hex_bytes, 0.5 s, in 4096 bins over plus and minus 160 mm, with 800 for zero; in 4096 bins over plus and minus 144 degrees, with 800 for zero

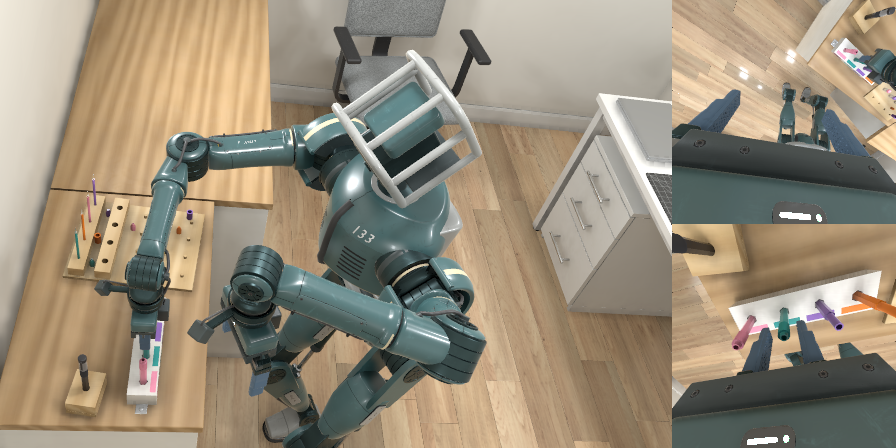R -150 1309 844, 0 100 0, -8 0 100, 34. L 39 978 612, 0 100 0, -42 0 91, 110. Base. Camera 1428, 14 72 68, 98 -19 0

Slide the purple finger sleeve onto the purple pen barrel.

7ED85B6A0800800800B05800800800800800800000800800800
